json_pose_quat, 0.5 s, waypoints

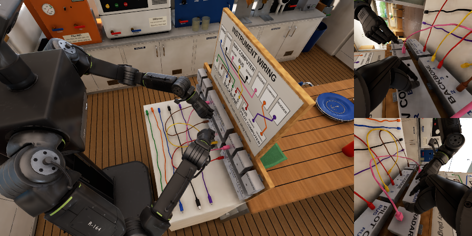R 570 -113 1011, 69 0 -72, 0 100 0, 14, tips 13 21 104, 13 57 106, 5 37 62, -8 34 55, -18 33 50. L 618 37 985, 70 3 -71, -4 100 0, 0, tips 13 -31 104, 14 -46 106, 5 -36 63, -8 -34 55, -18 -33 50. Base. Camera 353 -406 1661, 13 56 -82, 97 -24 -1
{"right": {"position": [0.570, -0.113, 1.011], "rotation": [0.371, 0.003, 0.929, 0.001], "gripper": 0.014, "thumb": [0.013, 0.021, 0.104], "index": [0.013, 0.057, 0.106], "middle": [0.005, 0.037, 0.062], "ring": [-0.008, 0.034, 0.055], "little": [-0.018, 0.033, 0.050]}, "left": {"position": [0.618, 0.037, 0.985], "rotation": [0.378, -0.017, 0.926, 0.008], "gripper": 0.000, "thumb": [0.013, -0.031, 0.104], "index": [0.014, -0.046, 0.106], "middle": [0.005, -0.036, 0.063], "ring": [-0.008, -0.034, 0.055], "little": [-0.018, -0.033, 0.050]}, "base": [0.000, 0.000, 0.000]}

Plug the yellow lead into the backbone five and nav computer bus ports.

{"right": {"position": [0.564, 0.001, 0.966], "rotation": [0.212, 0.198, 0.957, 0.023], "gripper": 0.011, "thumb": [0.012, 0.022, 0.104], "index": [0.013, 0.056, 0.105], "middle": [0.005, 0.037, 0.063], "ring": [-0.008, 0.034, 0.056]}, "left": {"position": [0.567, 0.178, 1.015], "rotation": [0.375, 0.003, 0.927, -0.001], "gripper": 0.014, "thumb": [0.013, -0.020, 0.105], "index": [0.013, -0.058, 0.106], "little": [-0.017, -0.033, 0.050]}}
